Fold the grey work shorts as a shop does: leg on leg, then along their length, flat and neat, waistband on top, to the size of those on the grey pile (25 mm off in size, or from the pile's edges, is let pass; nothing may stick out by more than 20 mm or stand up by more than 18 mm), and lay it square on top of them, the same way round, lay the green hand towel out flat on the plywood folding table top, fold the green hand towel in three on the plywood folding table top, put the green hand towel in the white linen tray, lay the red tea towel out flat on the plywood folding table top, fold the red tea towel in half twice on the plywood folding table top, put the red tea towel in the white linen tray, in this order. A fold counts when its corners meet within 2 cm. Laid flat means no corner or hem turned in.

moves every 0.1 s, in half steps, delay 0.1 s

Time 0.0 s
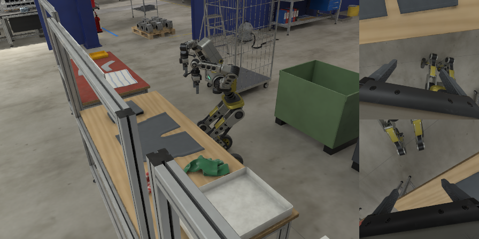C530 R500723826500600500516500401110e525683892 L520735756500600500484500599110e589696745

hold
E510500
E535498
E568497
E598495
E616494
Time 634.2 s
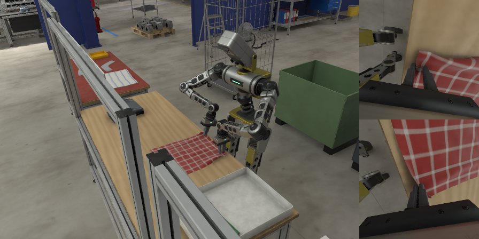C530 R531791680470594484417466456002e500721741 L557794632499600500412499452020e598717576

L502506501500500500494
hold
L502504501501500498497
hold
L501506498500500500495
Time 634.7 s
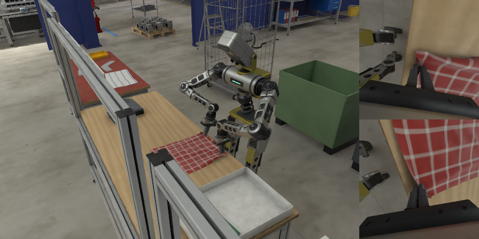C530 R531791680470594484417466456002e500721741 L557794632499600500412499453009e597717576

L501504498500500500495
L499506497
hold
L498504499
hold
hold
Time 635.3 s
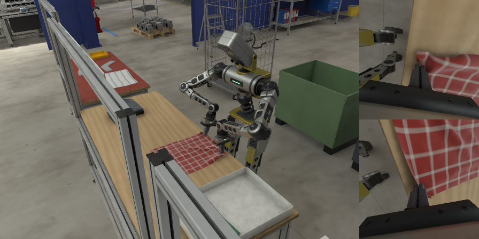C530 R531791680470594484417466456002e500721741 L557794632500600500412500453003e597717576

hold
L498488499500502500500
L494472498500504500500
L491464499500506500500
L487462498500506500500
L484464499501506498500
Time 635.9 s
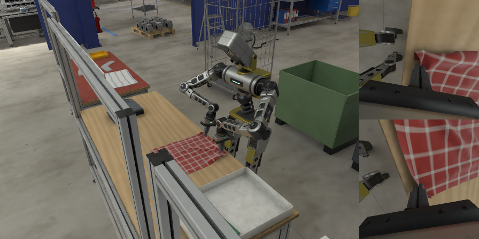C530 R531791680470594484417466456002e500721741 L556790632500600500411499454003e597714575

L480466498501508498500
L476470496500512500500
L473474496500516500500
L469478496500518500500
L467480495500518500500
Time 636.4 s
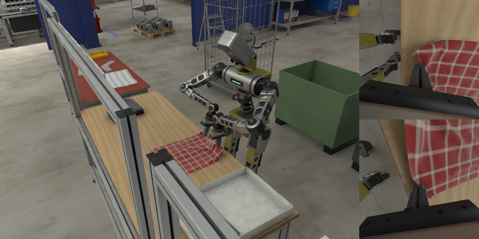C530 R531791680470594484417466456002e500721741 L550780631500600500407500464003e593709575

L467482495500516500500
L465486495500516500500
L463490494500516500500
L463492494500516500500
L462496496500518500500
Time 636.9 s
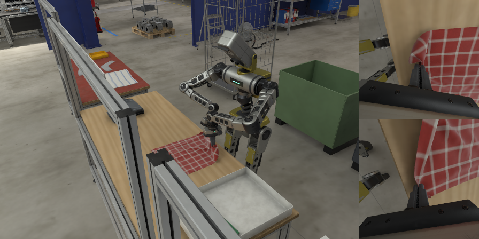C530 R531791680470594484417466456002e500721741 L540775629500600500402500480003e588706577

L462502496500520500500
L463506497499520502500
L463510497499518502500
L463512497500518500500
L464514500500518500500
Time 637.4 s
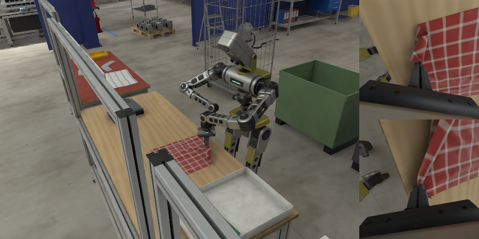C530 R531791680470594484417466456002e500721741 L530776628500600500400500498003e582705581

L465518498500518500500
L467520499500520500500
L468522500502518501500
L471524500501516503500
L476528500499514502500
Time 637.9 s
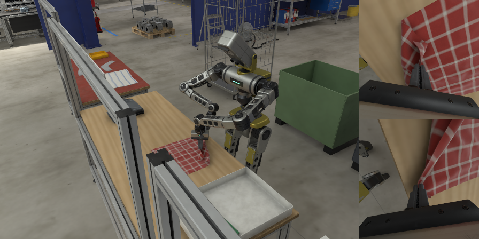C530 R531791680470594484417466456002e500721741 L521780628500600500401500514003e576707587

L477530501500510500500
L480534501500508500500
L484532501499510502500
L492518502
L498506499
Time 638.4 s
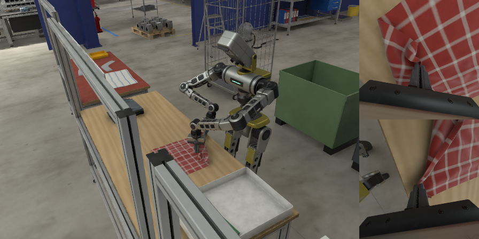C530 R531791680470594484417466456002e500721741 L514790628500600500403500526003e573711593

L501502498500500500500
hold
L498500499
hold
L496498502500500500520
